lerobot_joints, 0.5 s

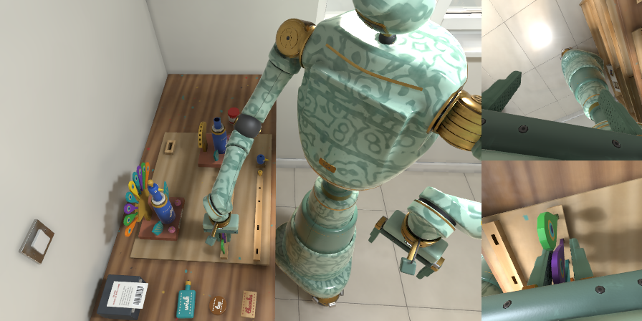R joints 31 11 -38 68 58 -99 18, 469 -147 78, 6 5 -100, 66 -75 0, 24. L joints 112 73 -110 138 126 -103 96, 291 288 387, 0 0 -100, 0 -100 0, 110. Torso joints 562. Base. Camera 709 253 1126, -39 -45 -80, -71 70 -5
{"right_j1.pos": 30.7, "right_j2.pos": 11.3, "right_j3.pos": -37.9, "right_j4.pos": 67.9, "right_j5.pos": 57.6, "right_j6.pos": -99.1, "right_j7.pos": 18.1, "right_grip.pos": 21, "left_j1.pos": 111.7, "left_j2.pos": 73.2, "left_j3.pos": -110.2, "left_j4.pos": 138.1, "left_j5.pos": 126.1, "left_j6.pos": -103.2, "left_j7.pos": 95.9, "left_grip.pos": 100, "t1.pos": 561.7, "forward.pos": 0.0, "left.pos": 0.0, "turn_left.pos": 0.0}

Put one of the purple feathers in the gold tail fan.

{"right_j1.pos": 30.7, "right_j2.pos": 11.3, "right_j3.pos": -37.9, "right_j4.pos": 68.0, "right_j5.pos": 57.7, "right_j6.pos": -99.2, "right_j7.pos": 18.3, "right_grip.pos": 6, "left_j1.pos": 111.7, "left_j2.pos": 73.3, "left_j3.pos": -110.2, "left_j4.pos": 138.1, "left_j5.pos": 126.1, "left_j6.pos": -103.2, "left_j7.pos": 95.9, "left_grip.pos": 100, "t1.pos": 561.7, "forward.pos": 0.0, "left.pos": 0.0, "turn_left.pos": 0.0}
